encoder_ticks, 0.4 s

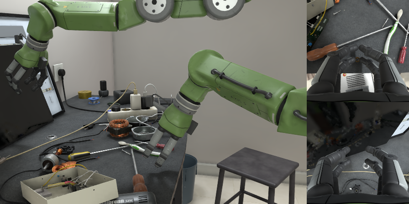R joints 4 52 24 16 145 73 -83, 812 -300 183, 48 -25 -84, -47 -88 0, 36, tips 18 -26 146, 18 26 147, -18 26 147, -18 -26 147. L joints -54 -28 47 82 132 95 -77, 390 -86 42, 47 -10 -87, -21 -98 0, 0, tips 18 9 145, 18 -7 145, -18 -13 146, -18 12 146. Torso joints 694. Camera 363 577 350, 4 -97 -24, -100 -4 -1
2089,2640,2319,2234,3696,2884,1107,36,18,-26,146,18,26,147,-18,26,147,-18,-26,147,1436,1732,2586,2984,3550,3134,1169,0,18,9,145,18,-7,145,-18,-13,146,-18,12,146,694

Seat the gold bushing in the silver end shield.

2089,2640,2318,2234,3696,2884,1107,36,18,-26,146,18,26,147,-18,26,147,-18,-26,147,1377,1894,2587,2853,3502,3200,1184,0,18,6,144,18,-4,143,-18,-5,143,-18,3,143,694
